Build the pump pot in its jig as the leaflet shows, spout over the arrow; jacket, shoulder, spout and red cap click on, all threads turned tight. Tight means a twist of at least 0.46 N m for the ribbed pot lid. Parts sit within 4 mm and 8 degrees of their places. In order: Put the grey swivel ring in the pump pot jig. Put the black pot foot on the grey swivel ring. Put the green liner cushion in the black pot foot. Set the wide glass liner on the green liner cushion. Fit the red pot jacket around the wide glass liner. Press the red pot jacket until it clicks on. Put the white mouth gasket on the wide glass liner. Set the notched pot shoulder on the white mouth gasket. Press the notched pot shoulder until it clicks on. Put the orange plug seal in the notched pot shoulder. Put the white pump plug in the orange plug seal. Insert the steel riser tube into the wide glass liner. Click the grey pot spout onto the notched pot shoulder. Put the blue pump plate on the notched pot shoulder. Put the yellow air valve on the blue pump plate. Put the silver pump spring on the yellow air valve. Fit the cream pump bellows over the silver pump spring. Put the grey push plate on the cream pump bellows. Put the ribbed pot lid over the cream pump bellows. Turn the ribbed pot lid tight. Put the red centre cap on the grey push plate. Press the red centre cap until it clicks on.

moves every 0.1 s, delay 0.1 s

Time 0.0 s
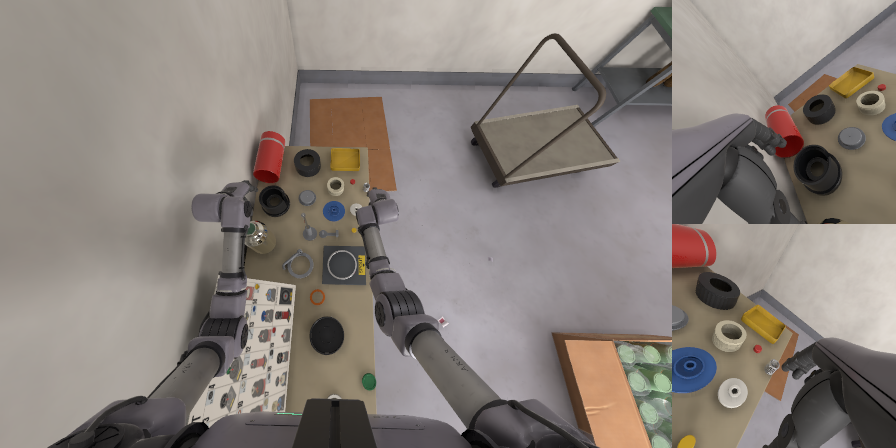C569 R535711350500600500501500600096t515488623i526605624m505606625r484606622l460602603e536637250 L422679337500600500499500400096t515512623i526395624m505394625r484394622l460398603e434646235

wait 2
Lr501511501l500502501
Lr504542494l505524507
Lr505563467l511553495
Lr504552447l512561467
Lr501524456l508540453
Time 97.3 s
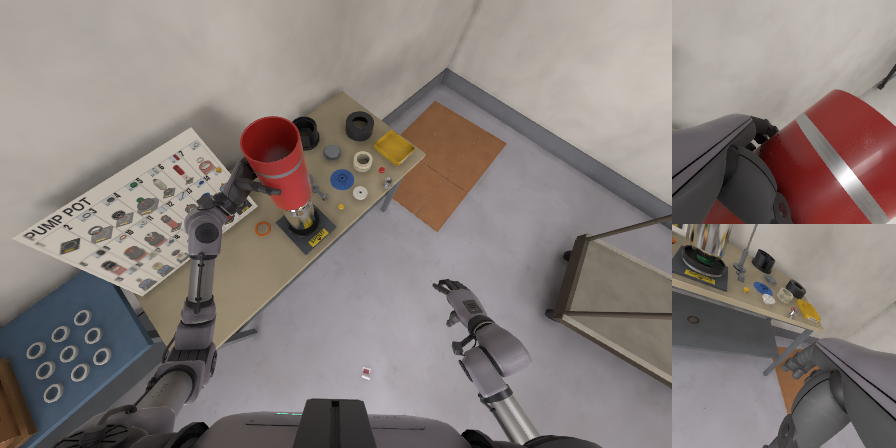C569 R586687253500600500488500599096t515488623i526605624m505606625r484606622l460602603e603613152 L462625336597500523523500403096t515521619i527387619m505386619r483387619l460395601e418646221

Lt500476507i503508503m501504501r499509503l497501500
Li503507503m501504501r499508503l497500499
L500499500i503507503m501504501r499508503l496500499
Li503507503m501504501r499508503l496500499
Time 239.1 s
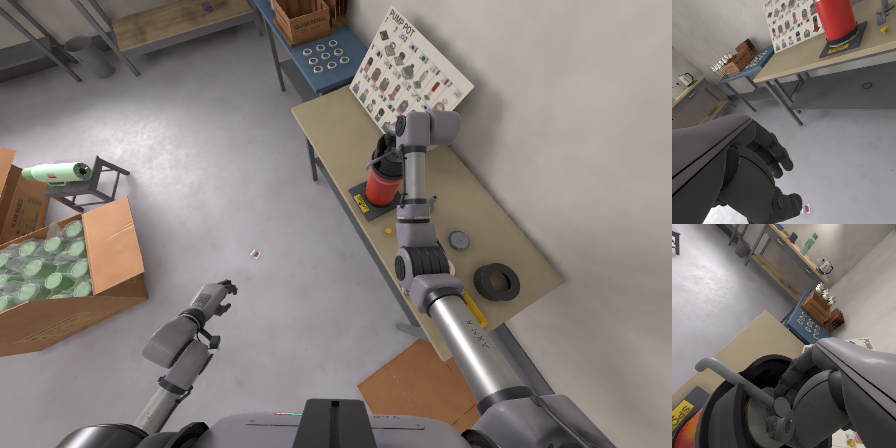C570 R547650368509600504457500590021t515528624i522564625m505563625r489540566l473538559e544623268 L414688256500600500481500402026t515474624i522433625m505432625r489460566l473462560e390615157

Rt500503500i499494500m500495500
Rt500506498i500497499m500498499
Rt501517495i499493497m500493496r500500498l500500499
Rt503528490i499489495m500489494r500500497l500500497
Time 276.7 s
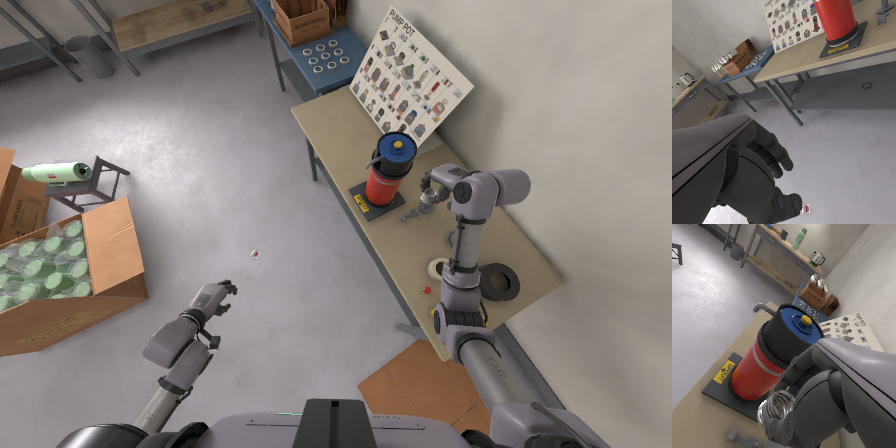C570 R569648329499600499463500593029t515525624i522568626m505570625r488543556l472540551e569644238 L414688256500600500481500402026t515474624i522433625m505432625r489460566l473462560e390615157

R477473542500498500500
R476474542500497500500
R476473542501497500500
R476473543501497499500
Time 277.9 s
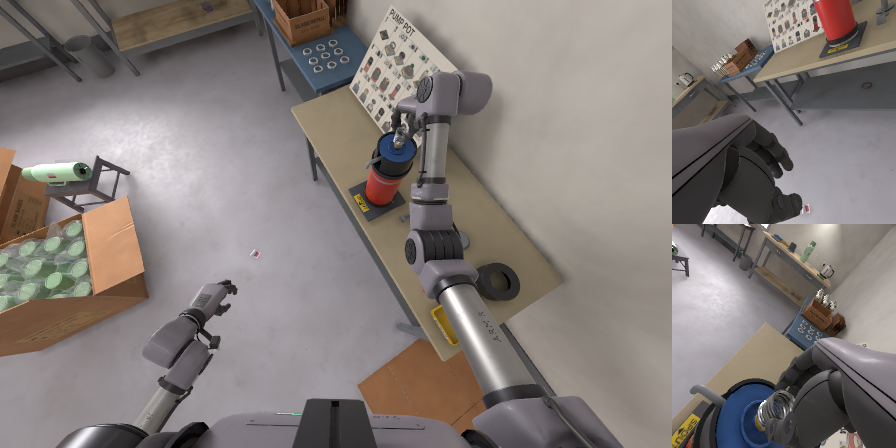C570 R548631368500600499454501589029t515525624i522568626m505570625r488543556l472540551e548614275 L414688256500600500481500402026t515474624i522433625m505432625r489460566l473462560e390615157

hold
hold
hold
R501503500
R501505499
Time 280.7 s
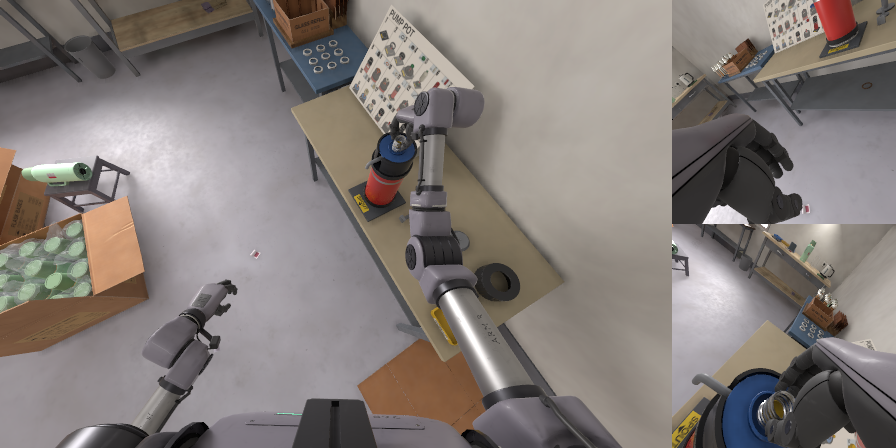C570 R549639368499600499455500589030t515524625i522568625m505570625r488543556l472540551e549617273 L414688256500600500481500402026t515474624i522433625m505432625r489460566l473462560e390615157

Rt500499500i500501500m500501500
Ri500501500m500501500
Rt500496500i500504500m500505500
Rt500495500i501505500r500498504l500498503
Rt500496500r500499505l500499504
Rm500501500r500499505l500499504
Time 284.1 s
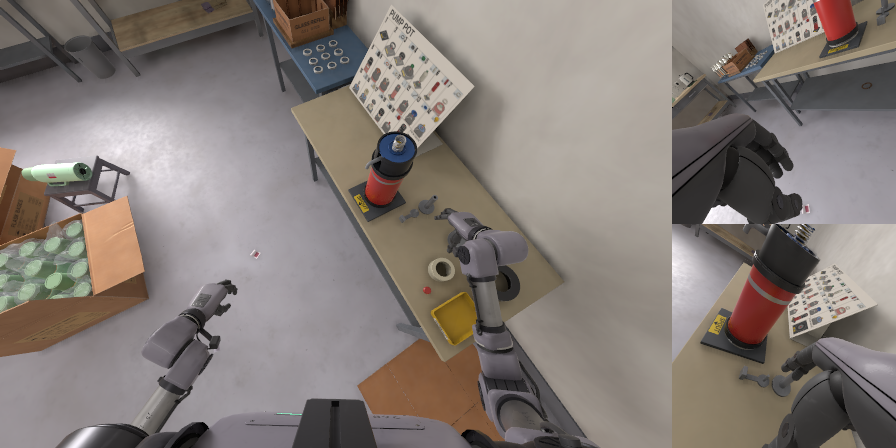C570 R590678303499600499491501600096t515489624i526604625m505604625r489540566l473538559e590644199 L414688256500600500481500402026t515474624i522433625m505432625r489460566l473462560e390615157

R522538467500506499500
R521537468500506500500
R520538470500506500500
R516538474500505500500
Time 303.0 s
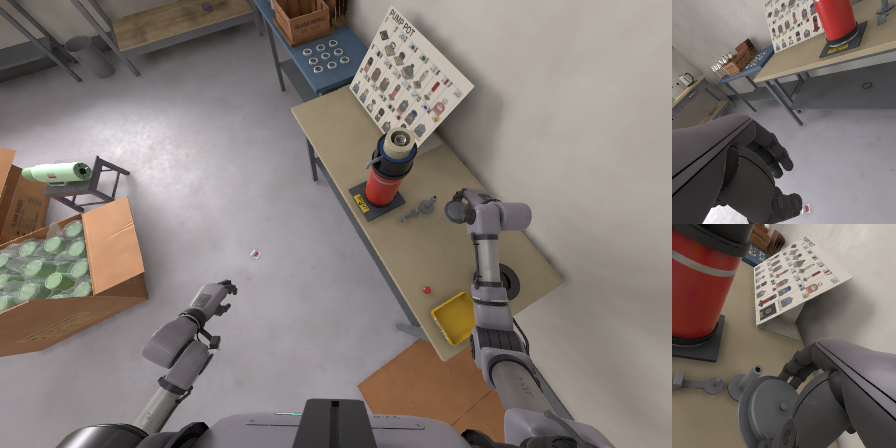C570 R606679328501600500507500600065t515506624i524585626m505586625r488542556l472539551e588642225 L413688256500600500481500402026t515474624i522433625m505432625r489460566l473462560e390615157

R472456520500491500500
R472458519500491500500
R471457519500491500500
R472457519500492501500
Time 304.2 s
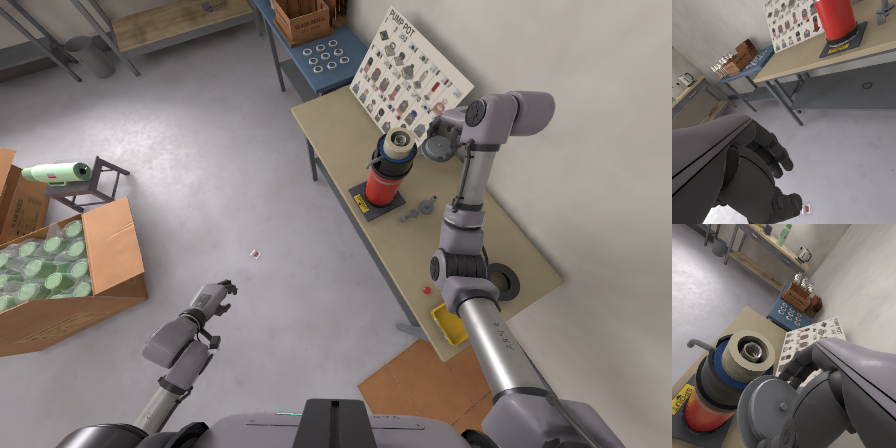C570 R570626354500600500468500595065t515505624i524585625m505585625r488543556l472540550e564624267 L414688256500600500481500402026t515474624i522433625m505432625r489460566l473462560e390615157

R459491528500491500500
R460501527500492500500
R466508523501494500500
R479516513501496501500
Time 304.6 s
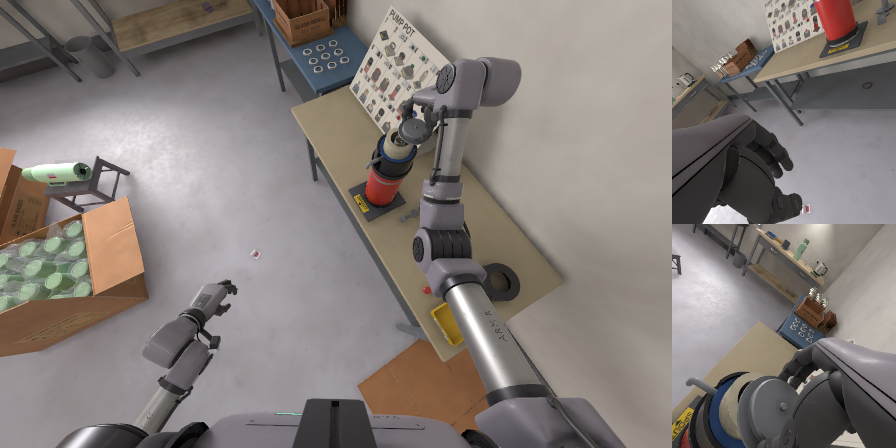C570 R553623366500600500457500590065t515505624i524585625m505586625r488543556l472540550e552613276 L414688256500600500481500402026t515474624i522433625m505432625r489460566l473462560e390615157

R492521505
R500515500
R501505500
hold
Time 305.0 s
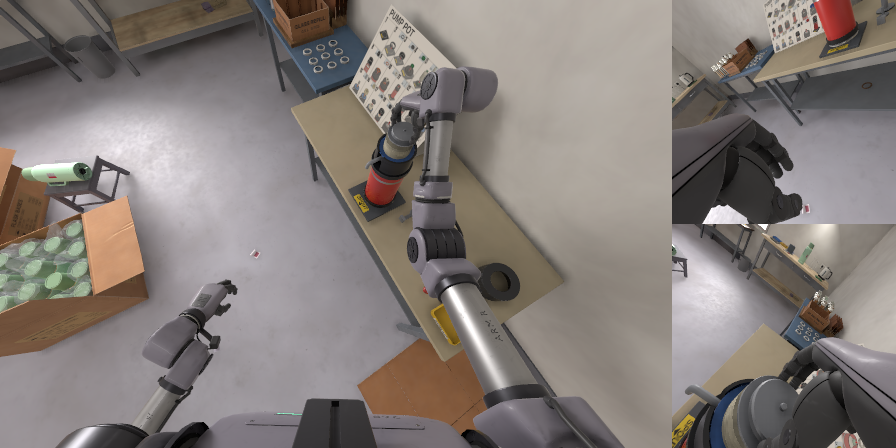C570 R549629368500600500455500589065t515505624i524585625m505586625r488543556l472540550e549613276 L414688256500600500481500402026t515474624i522433625m505432625r489460566l473462560e390615157

hold
Rt503520499
hold
R500501500
R499502500
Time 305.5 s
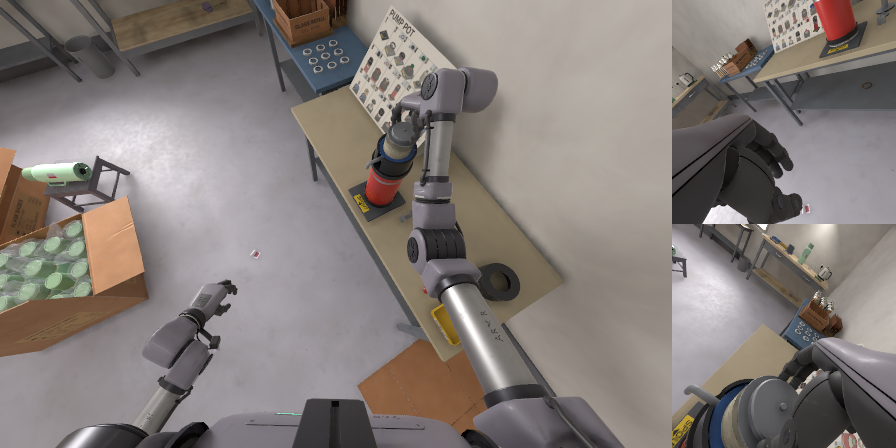C570 R549629368500600501455499589065t516505624i524585625m505585625r488543556l472540550e549613276 L414688256500600500481500402026t515474624i522433625m505432625r489460566l473462560e390615157

R498504499500500499500
R497505499
R498506499
R499505500
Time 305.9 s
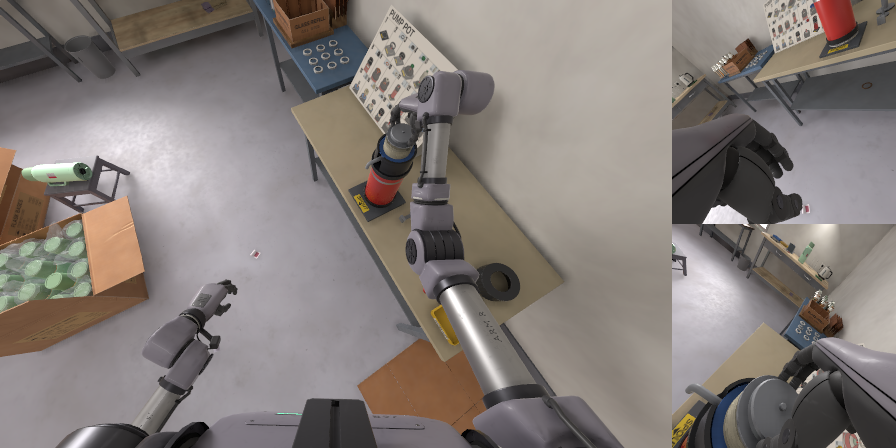C570 R549631368500600500455500589065t516505624i524585625m505585625r488543556l472540550e548614275 L414688256500600500481500402026t515474624i522433625m505432625r489460566l473462560e390615157

R500505500
R500506500t500520499m500492499
R500506500
R500504500499500500500
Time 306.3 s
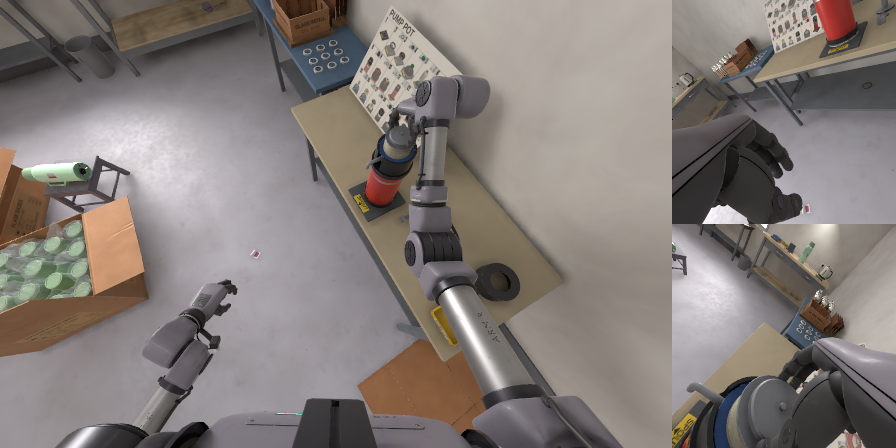C570 R548633368500600501455500589065t516505624i524585625m505585625r488543556l472540550e548615274 L414688256500600500481500402026t515474624i522433625m505432625r489460566l473462560e390615157

R500500500500500500500
R500500499500500500500
hold
hold
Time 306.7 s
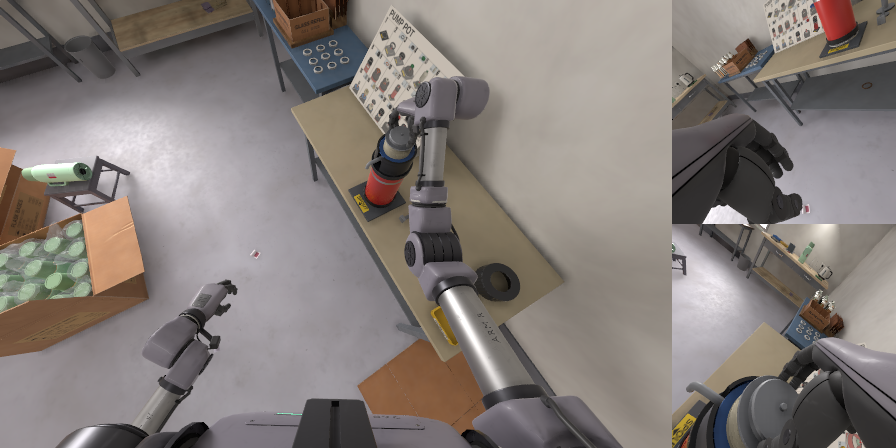C570 R548633368500600501455499589065t515505624i524585625m505585625r488543556l472540550e548615274 L414688256500600500481500402026t515474624i522433625m505432625r489460566l473462560e390615157

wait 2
Rt501512500i499494500m500495500
R500500500499500500500t500502500i500499500m500499500
Rt500499500i500501500m500501500
hold
Rt500499500i500501500m500501500
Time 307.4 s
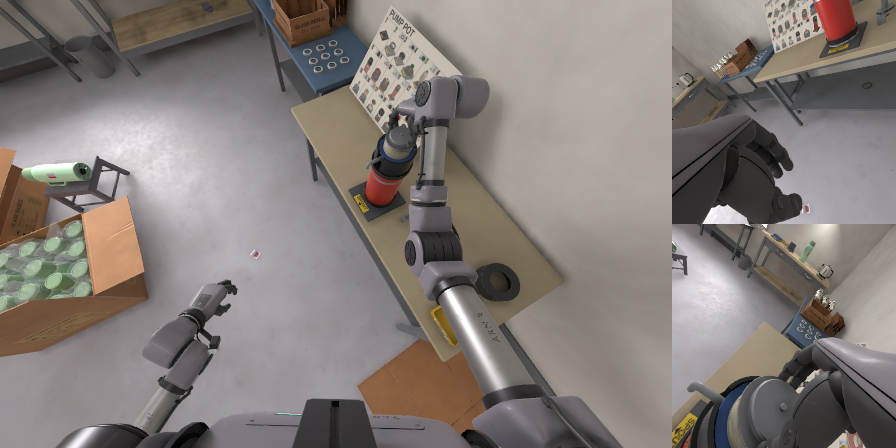C570 R548633368500600500455500589068t515503624i524586625m505587625r488543556l472540550e548615275 L414688256500600500481500402026t515474624i522433625m505432625r489460566l473462560e390615157

Ri500501500m500501500
Rt500496500i500504500m500505500
Rt500495500i501506500m500508500r500498504l500499504
Rt500497500m500508500r500499505l501497505
Rt501500500m500506500r500499505l501498506
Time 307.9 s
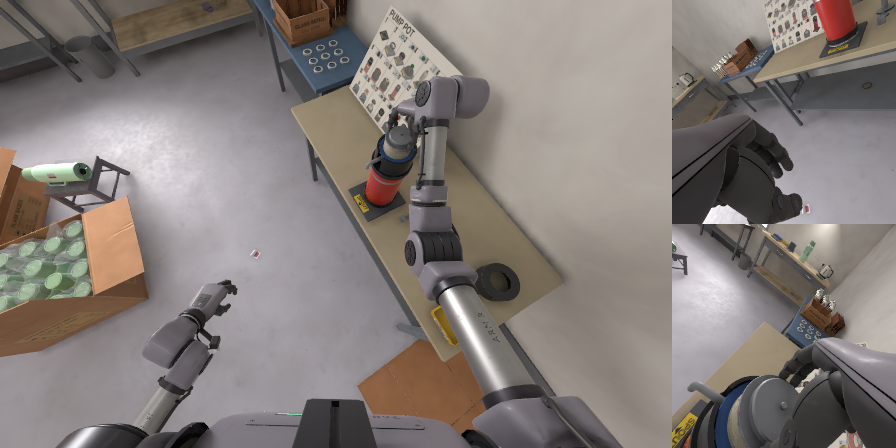C570 R548633368500600500455500589078t514499624i525591625m505592625r488542558l472539552e548615275 L414688256500600500481500402026t515474624i522433625m505432625r489460566l473462560e390615157

R500497500m500501500r500499506l500499505
R500488500m500498500l500500504
R500479500t500501500r500499504
R500475501
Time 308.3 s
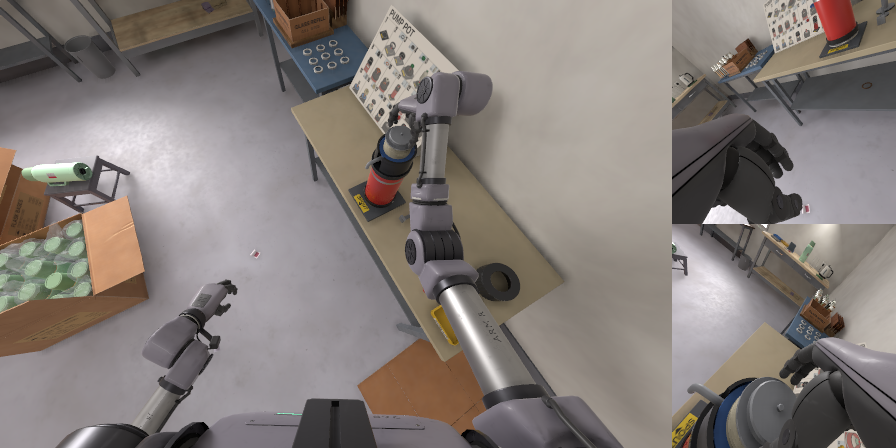C570 R548630368500600500455500589079t515500624i525593625m505595625r489541564l473538558e548614275 L414688256500600500481500402026t515474624i522433625m505432625r489460566l473462560e390615157

R500479501
R500489500
hold
hold
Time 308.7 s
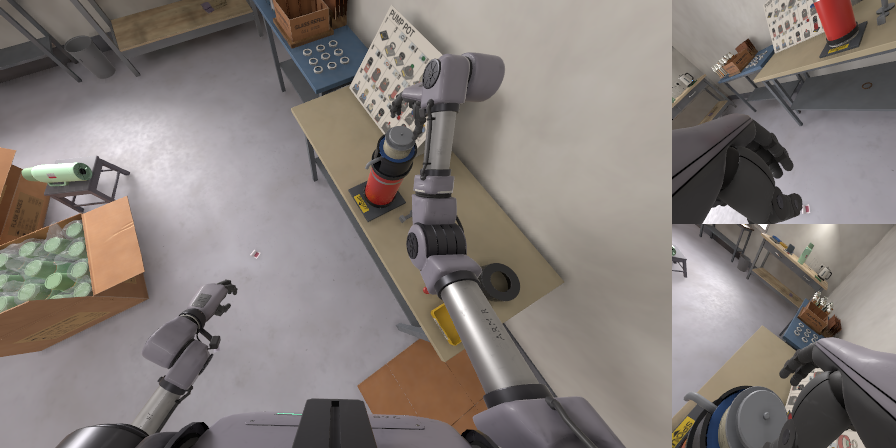C570 R548623368500600500455500589078t515500624i525593625m505594625r489540565l473538559e548611277 L414688256500600500481500402026t515474624i522433625m505432625r489460566l473462560e390615157

hold
B499498496
B498494487
B496489475
B494485463
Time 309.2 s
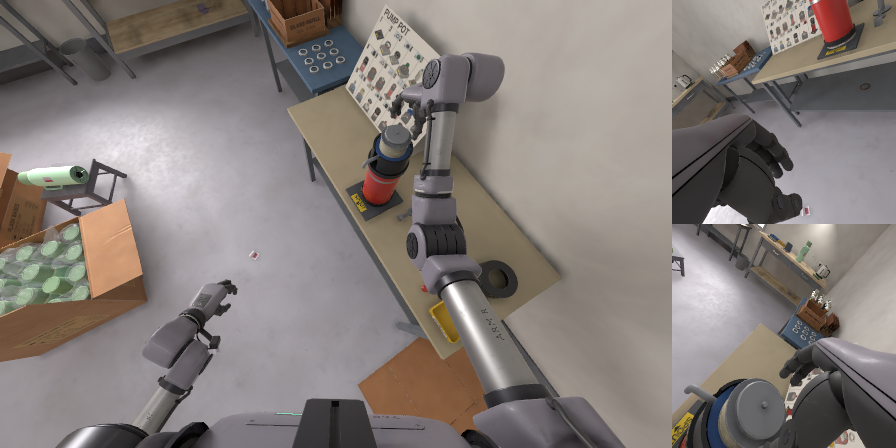C569 R551624370500600500455500589078t515500624i525593625m505594625r489540565l473538559e550611280 L416689258500600500481500402026t515474624i522433625m505432625r489460566l473462560e393615158

B492481453
B491477444
B489473436
B488471431
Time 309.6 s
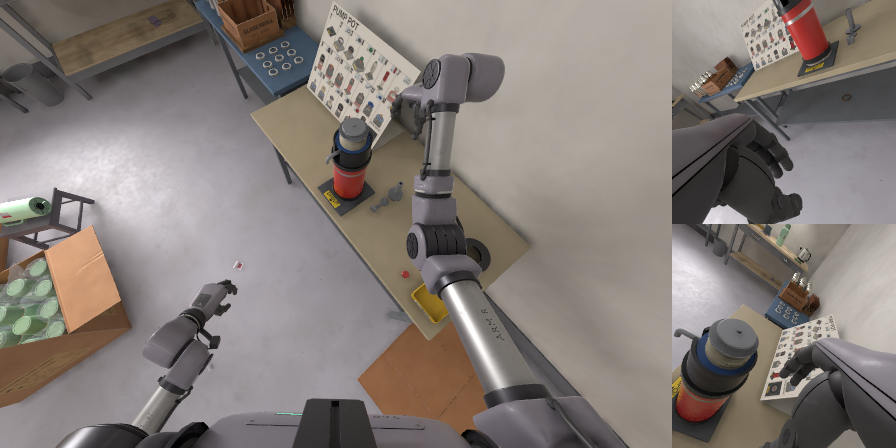C570 R553624366500600500456500590078t515500624i525593625m505594625r489540565l473538559e549612277 L417689255500600500480500402026t515474624i522433625m505432625r489460566l473462560e393616154

B487469426
B486468422
B486467419
B486467419
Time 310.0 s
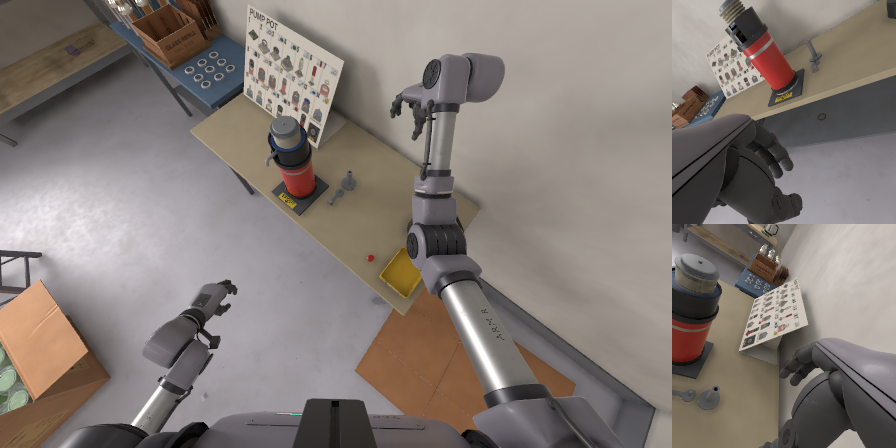C570 R560624368500600500456500590078t515500624i525593625m505594625r489540565l473538559e554612280 L423690258500600500479500402026t515474624i522433625m505432625r489460566l473462560e398616157

B486468422
B487469425
B488471431
B489475438
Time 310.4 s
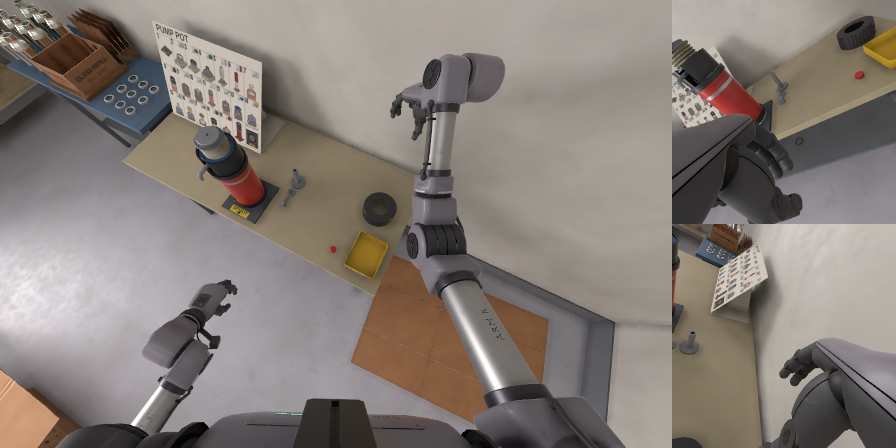C570 R556623370500600500455500590078t515500624i525593625m505594625r489540565l473538559e551610282 L420688259500600500480500402026t515474624i522433625m505432625r489460566l473462560e396615158

B491478447
B493482457
B495486467
B497491477
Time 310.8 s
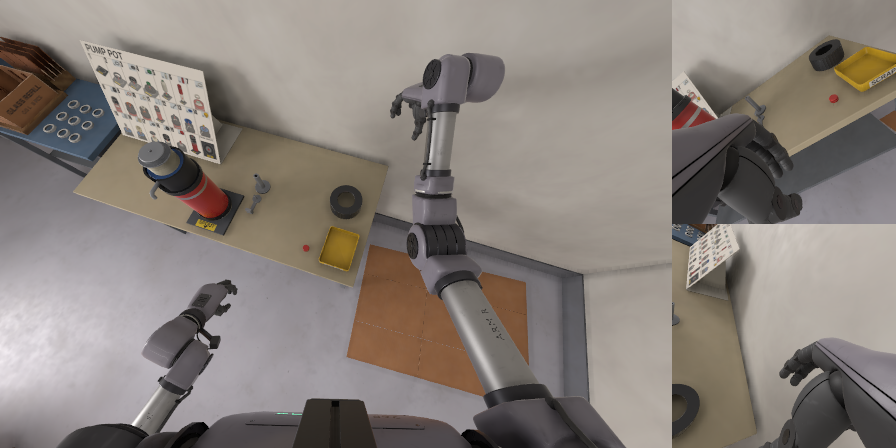C570 R552622369500600500455500589078t515500624i525593625m505594625r489540565l473538559e550610279 L417688256500600500481500402026t515474624i522433625m505432625r489460566l473462560e394614156

B498496489
hold
hold
hold
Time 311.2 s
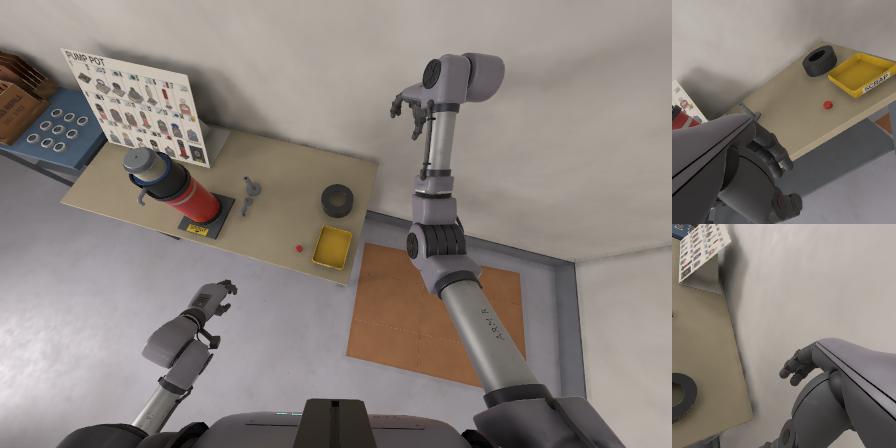C570 R549623372500600500454500589078t515500624i525593625m505594625r489540565l473538559e550610281 L415688258500600500482500402026t515474624i522433625m505432625r489460566l473462560e393614159

hold
hold
hold
R500502500 L500502500
R500508500e500508500 L500508500e500508500
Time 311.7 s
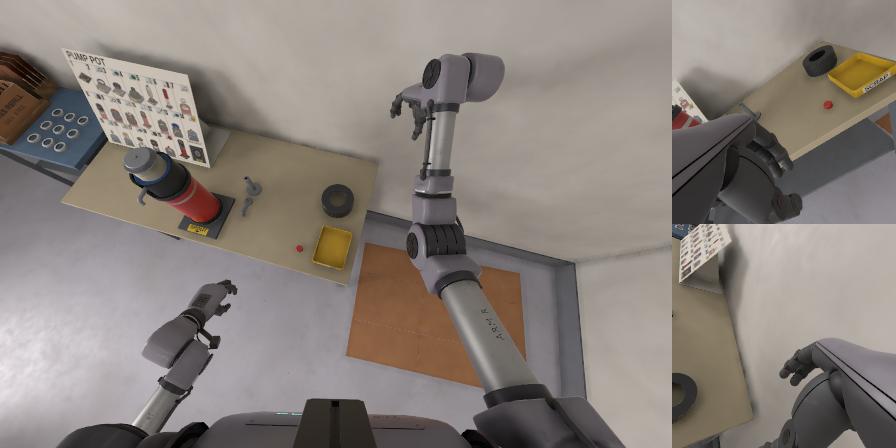C570 R549623372500600500454500589078t515500624i525593625m505594625r489540565l473538559e550610281 L416688258500600500482500402026t515474624i522433625m505432625r489460566l473462560e393614159

R500515500e500516500 L500515500e499515500
R500522500e500521500 L500521500e500521500
R500524500e500522499 L500525500e505525499
R500525500e500523499 L501525500e505525499
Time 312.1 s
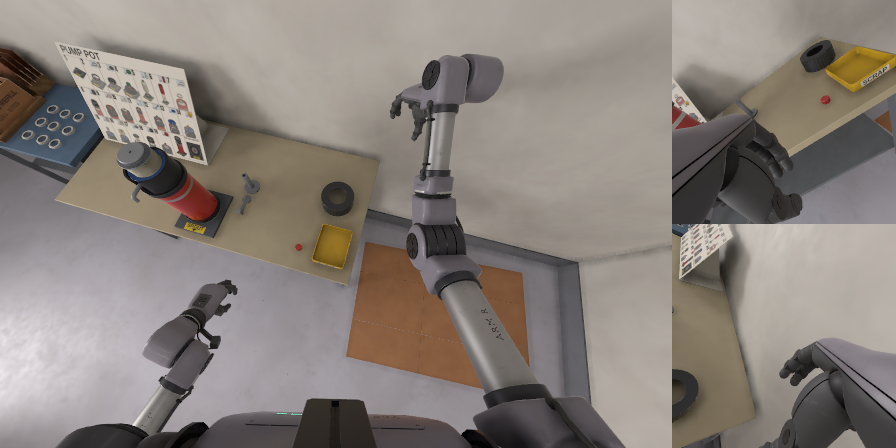C570 R552629371500600500454500589078t515500624i525593625m505594625r489540565l473538559e553615280 L418694257500600500482500402026t515474624i522433625m505432625r489460566l473462560e396619158

R500524500e500523499 L501524500e503524500
R500522500e500522500 L500521500e500522500
R500521500e500522500 L500521501e499521500
R500521500e500522500 L500521500e499522500
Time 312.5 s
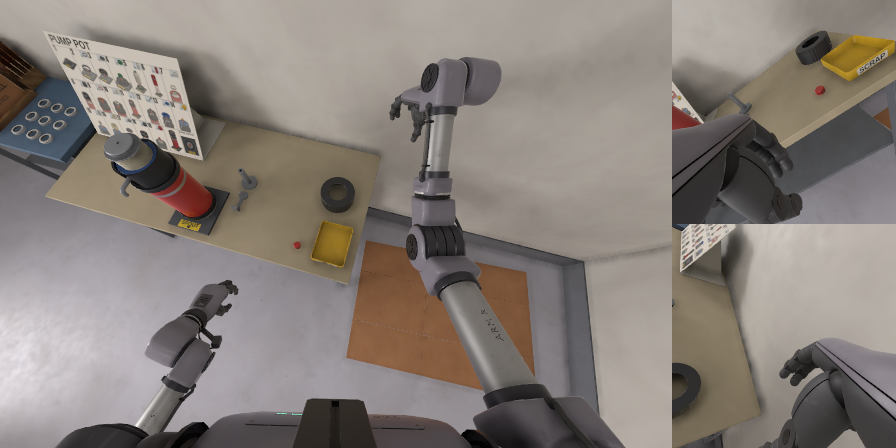C569 R544624374500600500453500588078t515500624i525593625m505594625r489540565l473538559e546609283 L411689259500600500483500401026t515474624i522433625m505432625r489460566l473462560e392614159

R500522500e500522500 L500522500e500522500
R500521500e500521500 L500521500e500521500
R500520500e500520500 L500520500e499520500
R500519500e500520500 L500519500e499520500
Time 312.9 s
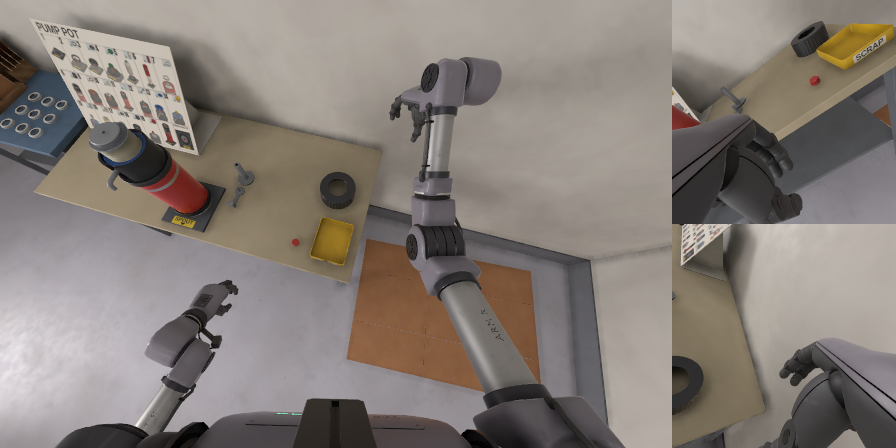C570 R554628371500600500454500589078t515500624i525593625m505594625r489540565l473538559e555613280 L421693257500600500483500402026t515474624i522433625m505432625r489460566l473462560e401618157

R500518500e500520501 L500518500e497519500
R500514500e500518502 L500514500e492514501
R500507500 L500508500e494508501
Le499502500
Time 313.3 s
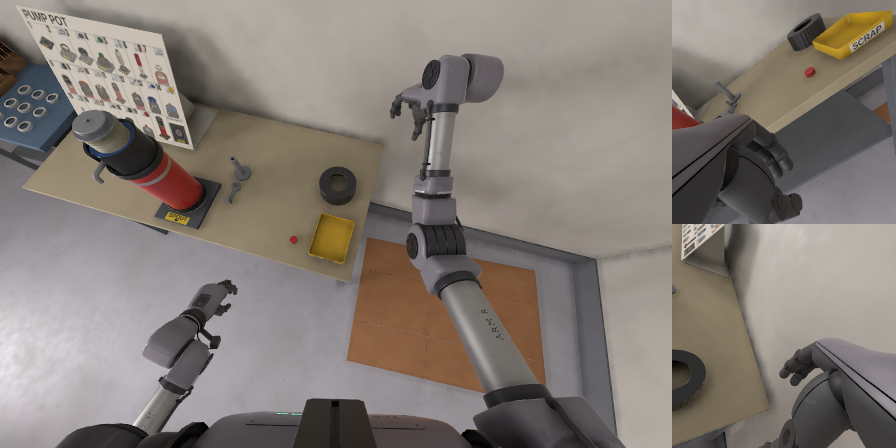C570 R548625372500600500453500588078t515500624i525593625m505594625r489540565l473538559e549612281 L415690258500600500483500401026t515474624i522433625m505432625r489460566l473462560e393616158

hold
hold
hold
R498506499499502504500t500502500i500498500m500499500 L505498510500499497500t500501500i500499500m500499501
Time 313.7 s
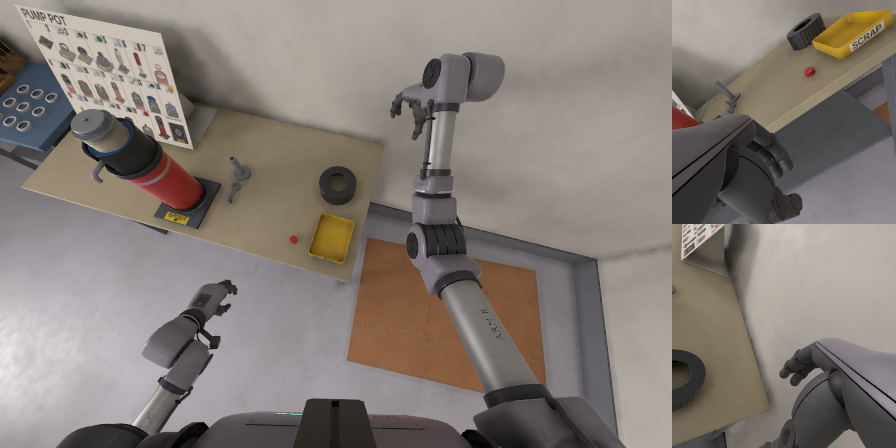C570 R548624372500600500453500588078t515500624i525593625m505594625r489540565l473538559e549612281 L415689258500600500483500401026t515474624i522433625m505432625r489460566l473462560e393616158

R495512498499504508500t500506500i500495500m500496500 L512496522500499494500t500504500i500496500m500496501
R493519496498506512500t500506500i499494500m500495500 L520493536499498491500t500508500i501492500m500492500
R490522495497507514500t500506500i499494500m500495500 L525491543499498488500t500510500i501490500m500490500
R489525495497508516500t500505500i500495500m500495500 L527490547499497486500t500511500i501489500m500489500
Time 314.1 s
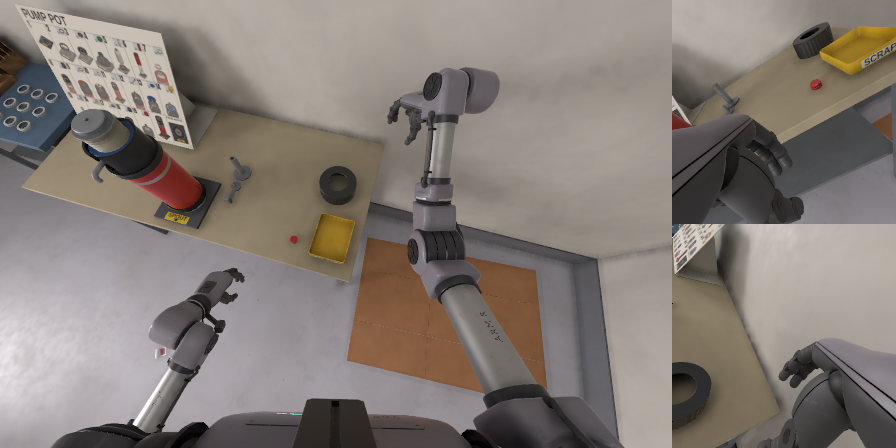C570 R545630370487599498459497591068t515505624i524588625m505590625r489540565l473538559e551615279 L421687268510599500485501401037t515479624i523427625m505427625r489460566l473462560e397625164

R488527494497509517500t500502500i500499500m500499500 L527491548499497486500t500510500i501490500m500490500
R489527494496509517500t500507500i500497500m500497500 L527491547499497487500m500494500
R489527493496509517500t500501500i500499500 L527491547500497487500i500497500
R489527494497509517500 L527491548500497487500
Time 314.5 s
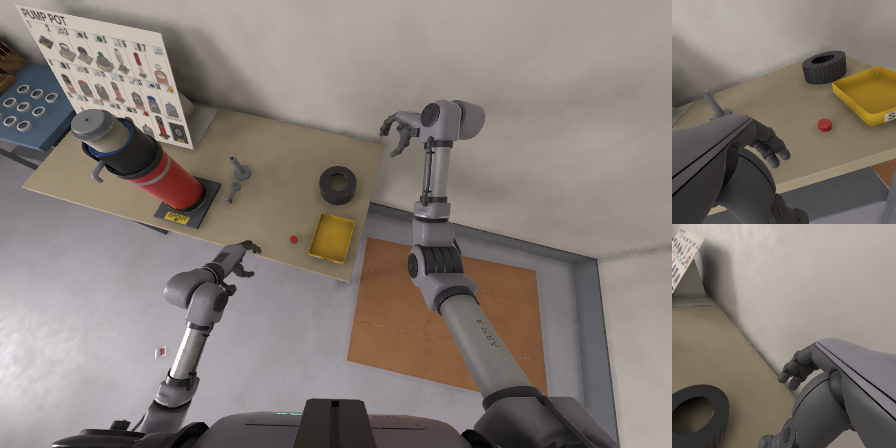C570 R539641368463593496473494596060t515511624i524584625m505586625r489540565l473538559e553624273 L434683288530595499490502401059t515490624i524416625m505416625r489460566l473462560e409642181

R489527494497509517500 L527491548499497486500
R488527493497508517500 L527491548499497486500
R488526493497508517500 L526492547500497487500
R488528493497509517500 L527492547500497487500
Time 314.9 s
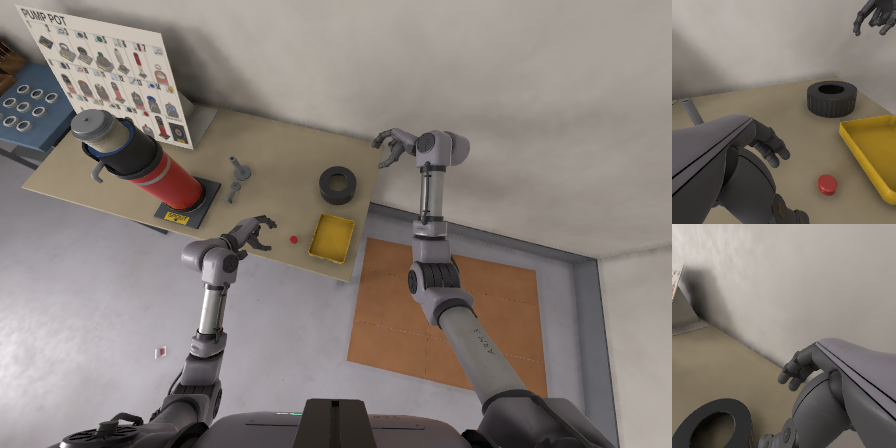C570 R533652365441581498487493599060t515510624i524584625m505585625r489540565l473538559e554632265 L446679309549587500494503400059t515490624i524416625m505416625r489460566l473462560e422651202

R489528493497509517500 L527492547499497487500
R489528493497509517500 L527492547499497487500
R489527494497508516500 L527492547500497487500
R489531494497507514500 L527492546500497487500
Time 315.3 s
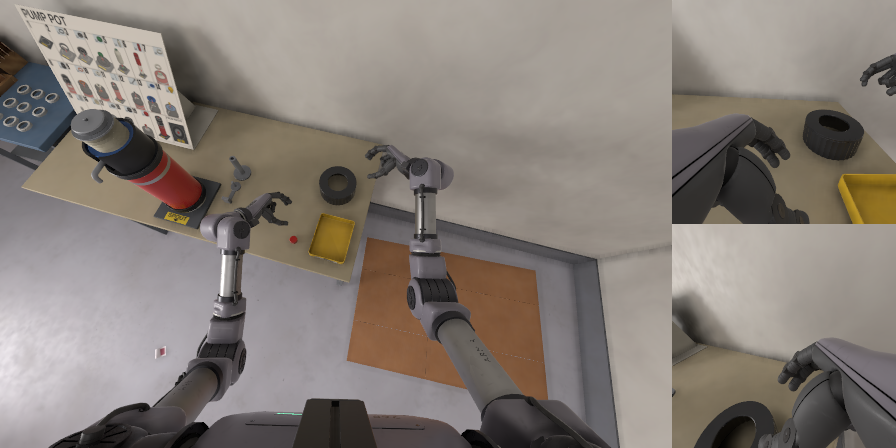C570 R528663363423564503501496600060t515510624i524584625m505585625r489540565l473538559e555638257 L459675329565576501499502400060t515490624i524416625m505416625r489460566l473462560e433652222

R491532495498506512500 L527492546500497487500
R495531496499504508500 L527492548500496487500
R499526499 L527493547499496487500
R501515501 L524499541499497488500
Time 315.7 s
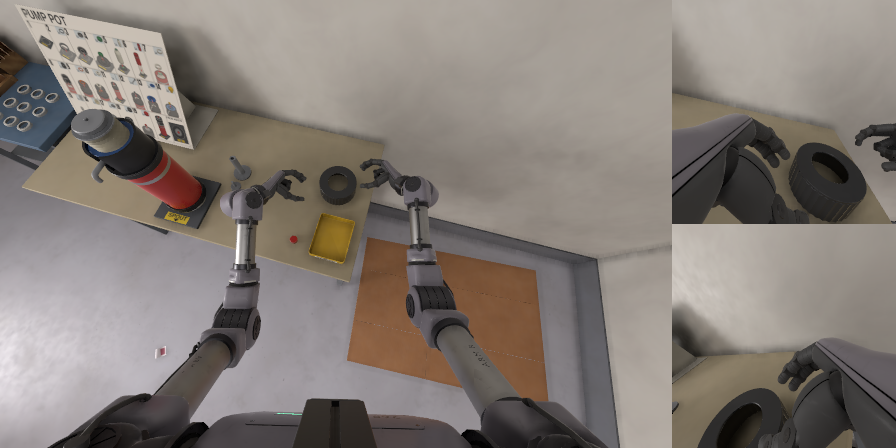C570 R524675361415552508509500600060t515510624i524584625m505585625r489540565l473538559e555641252 L471671349578562503503501400060t515490624i524416625m505416625r489460566l473462560e441648240

L520506535500497490500
L511517520500498495500
L504523507
L499517499
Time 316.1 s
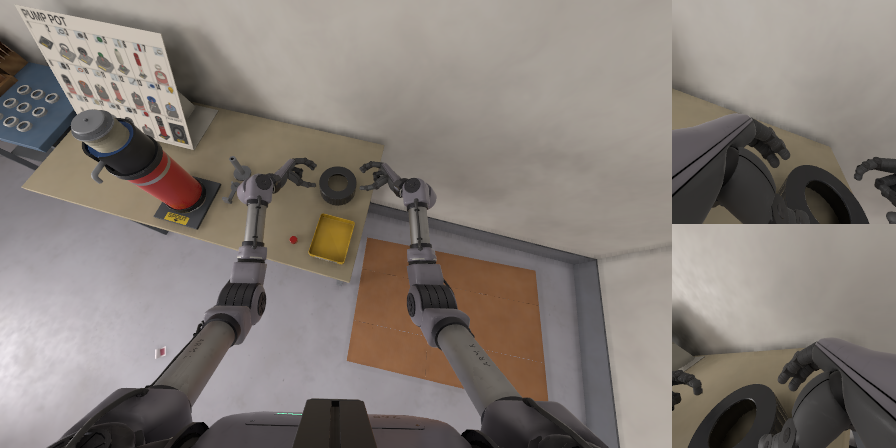C570 R524678361415552508509499600060t515510624i524584625m505585625r489540565l473538559e555641253 L478675362585552504505500400060t515490624i524416625m505416625r489460566l473462560e444642254

hold
hold
hold
R499509500 L501509500
